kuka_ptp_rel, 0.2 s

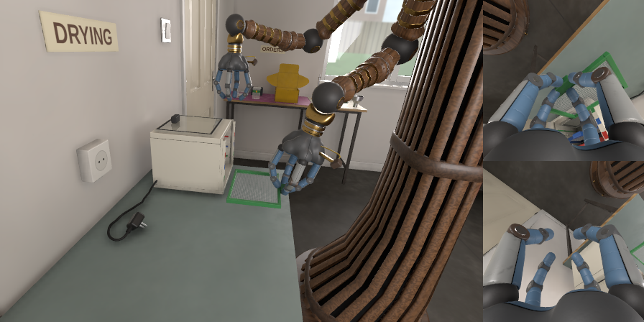R joints 46 48 -85 97 48 -98 -44, 653 -177 252, 0 0 -100, 0 100 0, 60, tips 0 -39 179, 40 0 179, 0 40 179, -40 0 179. L joints 81 -49 -27 121 -8 -65 -144, 354 259 72, 27 5 -96, -13 99 1, 33, tips 0 26 177, 15 0 176, -1 -26 177, -22 0 177. Torso joints 625. Base. Camera 332 1003 450, 20 -90 -39, -97 -24 6

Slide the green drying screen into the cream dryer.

R: PTP_REL {A1 -0.01, A2 0.00, A3 -0.01, A4 0.07, A5 -0.01, A6 -0.04, A7 0.06}
R: GRIP(59.8)
L: PTP_REL {A1 -3.04, A2 -3.34, A3 -2.29, A4 -0.56, A5 -4.04, A6 3.90, A7 5.15}
L: GRIP(17.7)
